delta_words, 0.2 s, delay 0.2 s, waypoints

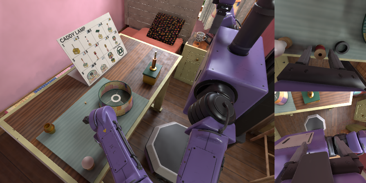R 342 270 600, 0 100 0, 46 0 89, 94. L -89 641 234, 1 100 0, 58 0 81, 56. Base. Camera 1436, 4 77 64, 100 -5 0

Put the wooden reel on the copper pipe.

R right 0 L down 3 tipaway 0
